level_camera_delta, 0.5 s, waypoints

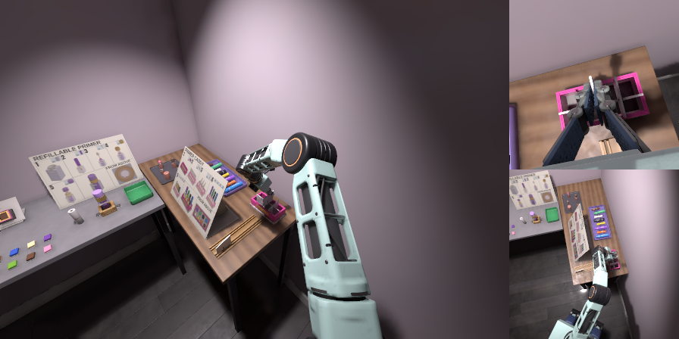R 79 647 708, 40 85 36, 67 0 -74, 3. Base. Head -5 35. Camera 761, 0 58 82, 100 0 0

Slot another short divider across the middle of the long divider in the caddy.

R497515497504500495497
